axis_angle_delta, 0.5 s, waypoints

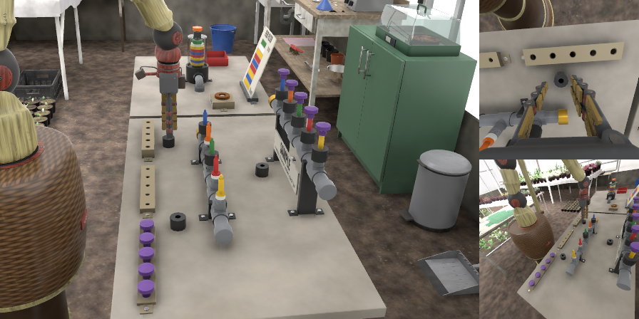R 388 345 62, -1 -1 -100, -8 100 -1, 52. Camera 504 -1079 697, 6 89 -46, 100 -5 4

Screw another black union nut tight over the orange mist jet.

position: -0.4 0.5 -2.8; rotation: 0.66 0.41 -0.62 0.2
